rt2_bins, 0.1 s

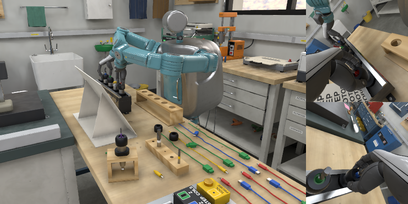R 466 -277 148, 0 0 -100, 74 -67 0, 33, tips 15 23 124, 23 71 125, 6 71 125. L 467 -21 149, 0 0 -100, 12 99 0, 32, tips 15 -23 124, 25 -70 125, 6 -71 125. Base. Camera 970 1204 521, -47 -82 -34, -87 50 0

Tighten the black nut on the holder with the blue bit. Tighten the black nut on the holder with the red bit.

0 128 128 128 128 128 90 206 128 128 128 128 128 128 128 128 128 128 127 129 129 128 87 208 128 128 128 129 128 129 128 128 128 128 128 128
